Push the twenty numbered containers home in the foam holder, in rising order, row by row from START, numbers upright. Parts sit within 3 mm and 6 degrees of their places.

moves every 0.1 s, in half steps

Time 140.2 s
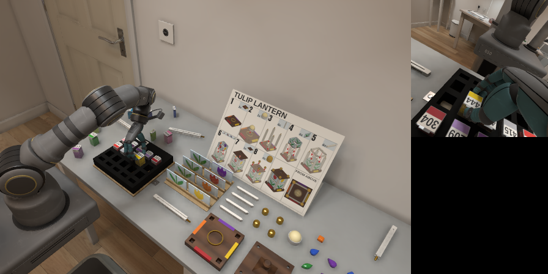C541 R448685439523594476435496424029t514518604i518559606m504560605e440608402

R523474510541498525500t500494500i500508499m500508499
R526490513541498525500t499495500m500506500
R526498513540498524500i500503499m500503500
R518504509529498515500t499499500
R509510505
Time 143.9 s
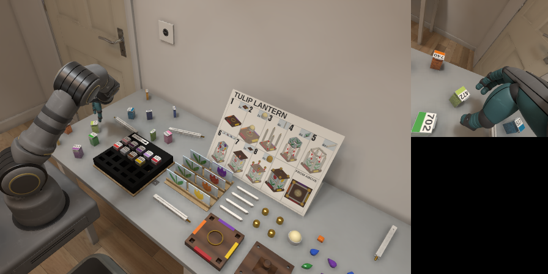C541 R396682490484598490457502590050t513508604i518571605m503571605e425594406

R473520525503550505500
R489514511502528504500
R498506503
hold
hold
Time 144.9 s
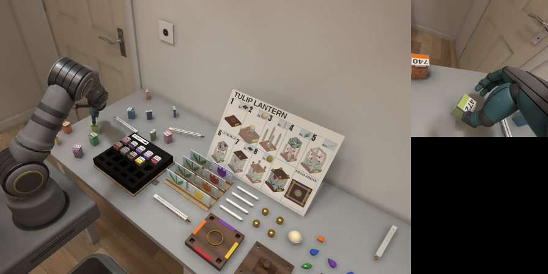C541 R391691493480598496478500598040t513513604i518566605m503566605e420595411

R492540497t500504500i500495500m500495500
R494526498t500504500i500495500m500495500
Rt500504500i500495500m500495500
Rt500504500i500494500m500495500
Rt500504500i500494500m500495500
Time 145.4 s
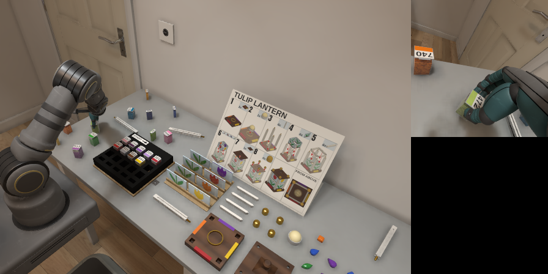C541 R390695493480598496478500598027t513518604i518558606m503558605e422598413

Rt500504500i500494500m500495500
Rt500499500i500499500m500495500
Rt500504499i500496499m500499500
R501490498t501514497i500491497m500498499
R501474498t502523493i499487495m500496497
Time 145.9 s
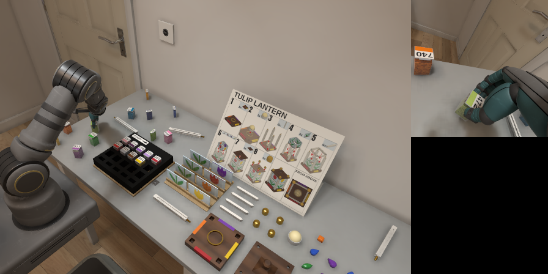C541 R390695493480598496478500598023t513519604i518555605m503556605e421598413

R505440497500498500500t502524493i499486495m500494497
R511400493500494500500i499485495m500492497
R534388470500488500500
R570406438500478500500
R604440406497472500500
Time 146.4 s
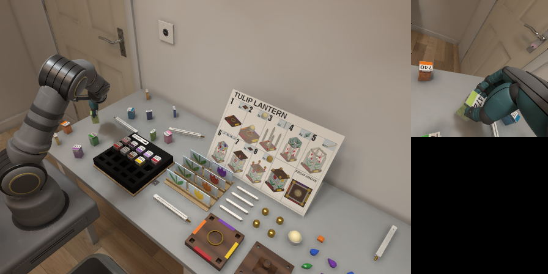C541 R396677487481598494471500596022t513520604i517555605m503555605e421589403

R626470388497466500500
R633488380499464502500
R634498379499462502500
R634500379499460502500
R634500379500460500500
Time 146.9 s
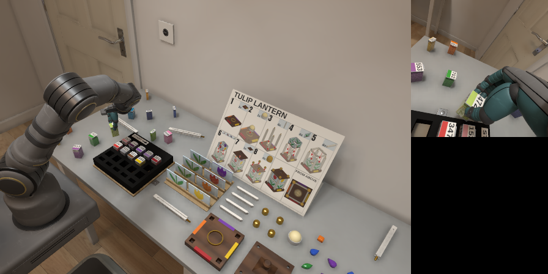C541 R422675463483598489448500585022t513520604i517555605m503555605e432590383

R637500378500462500500
R637500378500462500500
R633504380499462502500
R626508385499462502500
R607518403497466500500
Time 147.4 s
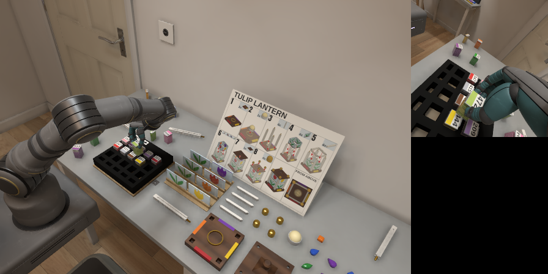C541 R449675439486598486427500568022t513520604i517555605m503555605e439595371

R576528430498474499500
R545530459498482499500
hold
hold
hold
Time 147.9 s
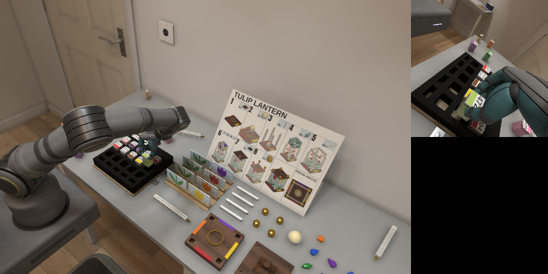C541 R457679432488598484421500561022t513520604i517555605m503555605e443600370

hold
R499514502500498500500
R497526500
R497530500
R499526502
R500520500
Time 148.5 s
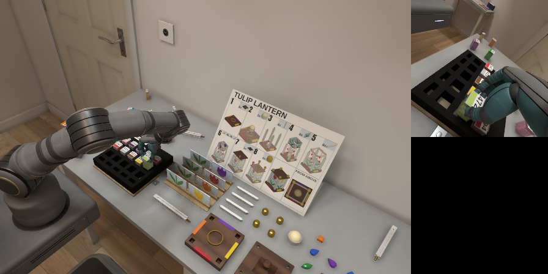C541 R456683432488598483420500560022t513520604i517555605m503555605e444602370

R500520500
R500528500
R500534500
R501530498
hold
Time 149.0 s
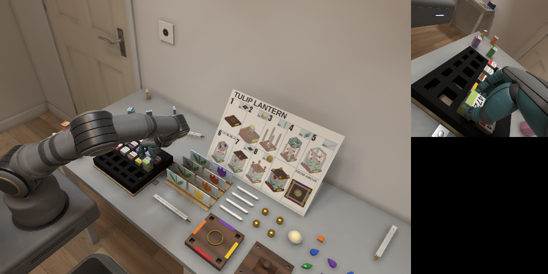C541 R456688432488598484420500560022t513520604i517555605m503555604e446604371

hold
hold
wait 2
R500504500t500512497i500492498m500497499
R500498500t500501500i500499500m500499500
R501494498501500498500t500499500i500501500m500501500
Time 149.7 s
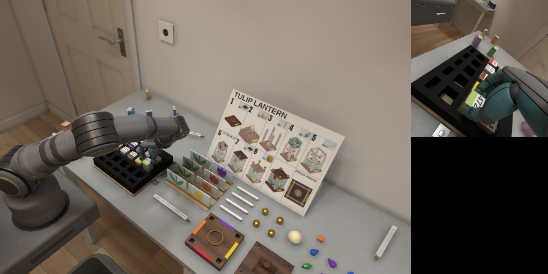C541 R456688432488598484420500560023t513519604i517555605m503555605e446605371

R501486498505500497500t500499500i500502500m500502500
R504474495512500491500t500499500i500502500m500502500
R509464489518500486500t500498500i500502500m500502500
R519468479524500483500t500493500i500509500m500508500
R529482469524500483500t500495500m501509500
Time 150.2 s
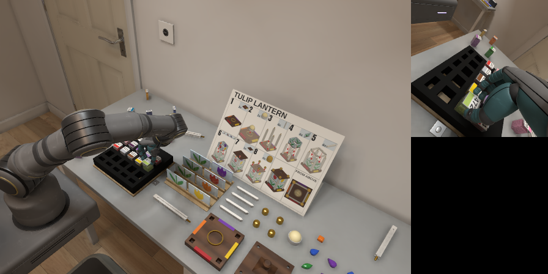C541 R458684431495600492420500560031t513516605i517560606m503560605e442600366

R525498474517500488500i500506500m501506500
R517510485
R505524497
R503534500
R500544500
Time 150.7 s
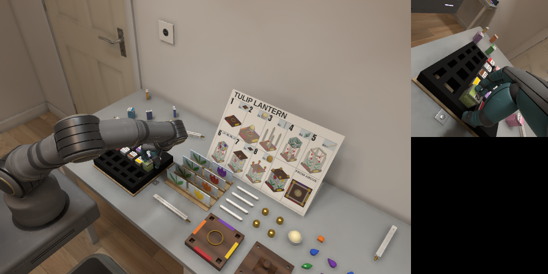C541 R461685428500600500420500560040t513513604i517566605m504566605e442600361

R503554500
R503548500
Rm499501501
R501526498
R501520498i501501501m499501502
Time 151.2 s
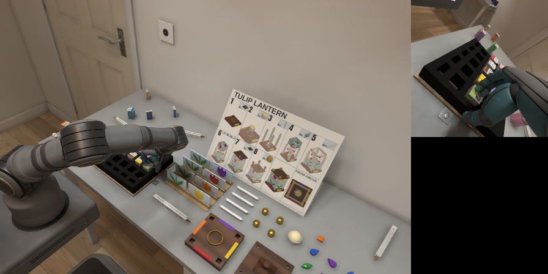C541 R461690428498600501420498560040t513513604i517565605m503565604e444603362

Rm500501502
hold
R501510498t500495500i501507501m500507502
R501494498i501508501m500509502
R492472519495502496500t500496500i501509500m500509501
R477448555497508498500i501507500m500508501
